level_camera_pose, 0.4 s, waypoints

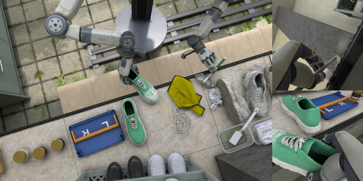R -9 1026 207, 41 86 -30, -59 0 -81, 57, tips 15 13 124, 20 85 126, 4 85 125, -12 83 121, -27 83 109. L 435 1027 248, 58 4 -81, 30 92 26, 6, tips 16 -34 124, 23 -56 126, 6 -54 123, -10 -43 56, -22 -42 51. Base. Camera 1066, 0 99 13, 100 0 0
R498756302541586470441500419057t500500500i500500500m500500500r500500500l500500500 L609757312558504419530592526006t500500500i500500500m500500500r500500500l500500500 B500500500

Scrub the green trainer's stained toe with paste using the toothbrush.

R498756302540587470441500419042t500528495i500486499m500491499r500495499 L609751312560499420524596517000t501490497i499506498m500503499l500500501
